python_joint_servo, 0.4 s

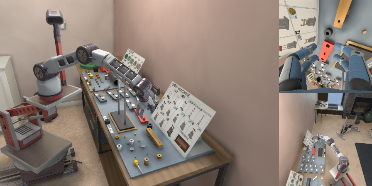R joints -1 60 55 27 71 105, 1003 121 126, -7 43 -90, -43 -83 -36, 46, tips 18 -31 147, 18 31 147, -18 31 147, -18 -31 146. Torso joints 418. Base. Camera 1455 -861 798, -41 80 -44, 88 47 4
arm.servo_j([-0.016, 1.045, 0.968, 0.476, 1.242, 1.835])
arm.gripper.move(0.046)
arm.move_thumb(0.018, -0.031, 0.147)
arm.move_index(0.018, 0.031, 0.147)
arm.move_middle(-0.018, 0.031, 0.147)
arm.move_ring(-0.018, -0.031, 0.146)
torso.move(0.418)
base.move(0.000, 0.000, 0.000)

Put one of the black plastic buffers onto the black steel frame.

arm.servo_j([0.020, 1.118, 0.887, 0.591, 1.298, 2.259])
